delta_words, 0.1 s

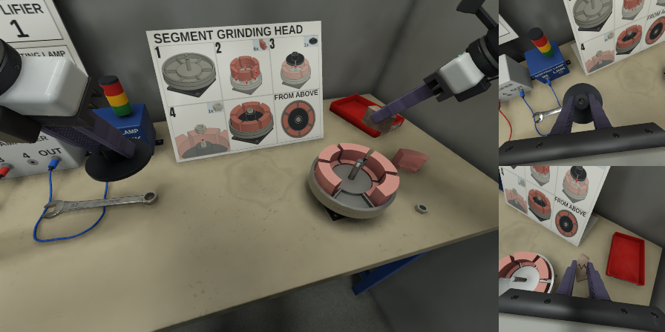R 304 251 411, -36 83 42, 77 1 64, 25. L -221 217 252, 2 89 46, 100 0 -5, 34. Base. Head -3 46. Camera 1227, 0 72 70, 100 0 0

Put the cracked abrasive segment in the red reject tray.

R right 26 down 13 away 45 tipaway 1 cw 8 close 25 L up 2 near 1 tipaway 0 close 34 B500500500 E499500
